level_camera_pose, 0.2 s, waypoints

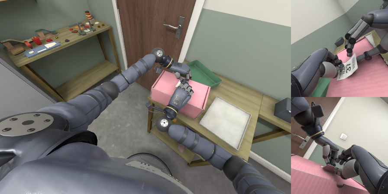R 192 430 365, 47 39 79, 32 -91 26, 15, tips 15 32 124, 21 61 125, 4 62 125, -13 62 122, -28 64 109. L 228 452 427, 41 90 -12, -86 43 28, 0, tips 15 -48 122, 22 -55 126, 4 -50 125, -13 -51 122, -28 -53 110. Base. Camera 584, 0 81 58, 100 0 0
R548608341547539579532409526015t500500500i500500500m500500500r500500500l500500500 L557613357541590488414543528000t500500500i500500500m500500500r500500500l500500500 B500500500

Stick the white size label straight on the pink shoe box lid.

R546608339539543581529410534014 L557614357540591487414542528000t501492497i499509497m501503499r500499500
